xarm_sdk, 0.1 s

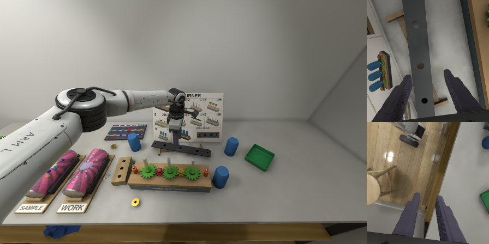R 270 -350 329, 0 0 -100, 96 28 0, 30. L 595 118 88, -1 0 -100, -100 -1 1, 62. Base. Head 10 38. Camera 155 14 572, 78 13 -61, 17 -99 0
right.set_servo_cartesian([269.7, -350.3, 328.8, -179.8, 0.1, 106.3])
right.set_gripper_position(201)
left.set_servo_cartesian([594.8, 118.5, 88.4, 179.2, 0.1, -89.7])
left.set_gripper_position(414)
base.move(0.0, 0.0, 0.0)
head.move(9.6, 37.9)

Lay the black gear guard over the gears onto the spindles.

right.set_servo_cartesian([269.6, -350.6, 328.8, -179.8, 0.0, 106.3])
left.set_servo_cartesian([608.8, 108.8, 65.5, 180.0, 0.2, -92.4])
head.move(9.4, 38.0)
